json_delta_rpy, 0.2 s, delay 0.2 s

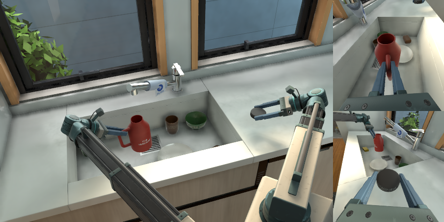R 262 -602 929, 87 27 -41, 29 -96 0, 62. L 747 -277 889, -40 -71 -58, -87 49 0, 14. Camera 72 426 1756, 42 -66 -63, -87 -49 -6

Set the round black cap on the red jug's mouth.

{"right": {"position": {"x": 0.0, "y": -0.1, "z": 19.9}, "grip": 0.66}, "left": {"position": {"x": 0.0, "y": -0.3, "z": 19.9}, "grip": 0.00}}
